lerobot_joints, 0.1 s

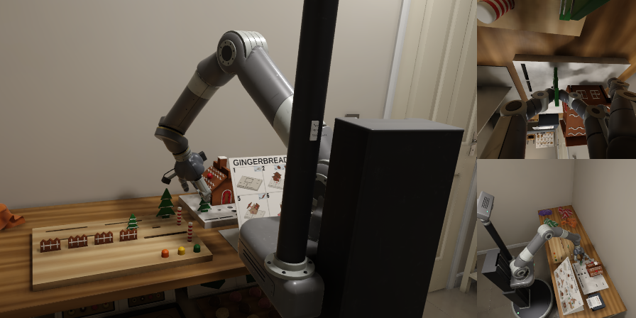R joints -26 44 -3 92 -53 62 23, 655 105 89, 17 -48 -86, 98 17 10, 2, tips 0 -14 175, 30 101 174, 0 11 177, -30 95 177. Torso joints 803. Base. Camera -630 497 594, 90 -36 -26, -35 -93 7
{"j1.pos": -26.1, "j2.pos": 43.7, "j3.pos": -3.5, "j4.pos": 92.2, "j5.pos": -53.1, "j6.pos": 61.7, "j7.pos": 23.2, "grip.pos": 1, "thumb_x.pos": 0.0, "thumb_y.pos": -14.0, "thumb_z.pos": 175.3, "index_x.pos": 30.3, "index_y.pos": 100.6, "index_z.pos": 174.3, "middle_x.pos": 0.0, "middle_y.pos": 11.1, "middle_z.pos": 177.5, "ring_x.pos": -30.3, "ring_y.pos": 94.6, "ring_z.pos": 176.6, "t1.pos": 802.6, "forward.pos": 0.0, "left.pos": 0.0, "turn_left.pos": 0.0}

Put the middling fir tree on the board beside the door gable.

{"j1.pos": -26.1, "j2.pos": 44.0, "j3.pos": -3.5, "j4.pos": 92.3, "j5.pos": -53.1, "j6.pos": 61.2, "j7.pos": 23.6, "grip.pos": 0, "thumb_x.pos": 0.0, "thumb_y.pos": -7.0, "thumb_z.pos": 172.6, "index_x.pos": 30.3, "index_y.pos": 100.6, "index_z.pos": 174.3, "middle_x.pos": 0.0, "middle_y.pos": 0.6, "middle_z.pos": 172.7, "ring_x.pos": -30.3, "ring_y.pos": 94.5, "ring_z.pos": 176.7, "t1.pos": 802.7, "forward.pos": 0.0, "left.pos": 0.0, "turn_left.pos": 0.0}
